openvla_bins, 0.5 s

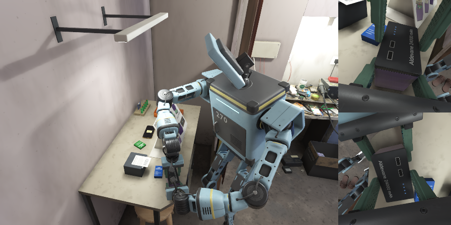R 19 339 1091, 2 84 54, -98 11 -14, 59. L 24 395 1093, -16 -5 99, 98 -10 16, 59. Base. Camera 973, -1 -84 -55

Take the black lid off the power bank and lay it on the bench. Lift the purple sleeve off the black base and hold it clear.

128 121 123 128 128 128 117 128 130 129 128 128 128 116 128 128 128
